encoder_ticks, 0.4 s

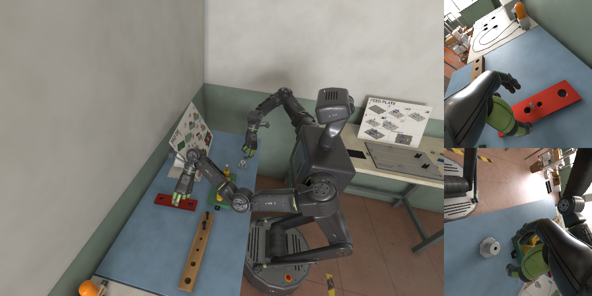R joints 107 72 -108 134 108 -52 -71, 340 -174 960, 42 6 -91, -43 89 -13, 46, tips 15 16 124, 24 77 125, 7 78 125, -10 40 66, -22 39 59. L joints 60 -3 -32 57 -15 -115 107, 629 164 918, 22 1 -98, 0 -100 -1, 70, tips 15 -4 124, 23 -89 125, 6 -89 126, -10 -40 66, -22 -39 59. Torso joints 399. Base. Camera 363 718 1758, 10 -75 -66, -98 -18 6
3260,2871,817,3569,3280,1460,1241,46,15,16,124,24,77,125,7,78,125,-10,40,66,-22,39,59,2736,2014,1687,2697,1882,738,3265,70,15,-4,124,23,-89,125,6,-89,126,-10,-40,66,-22,-39,59,399,0,0,2048

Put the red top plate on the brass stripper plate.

3259,2870,817,3569,3279,1461,1242,46,15,16,124,24,77,125,7,78,125,-10,40,65,-21,39,59,2743,2019,1664,2662,1917,767,3292,67,15,-5,124,23,-87,125,6,-87,125,-10,-40,66,-22,-39,59,399,0,0,2048
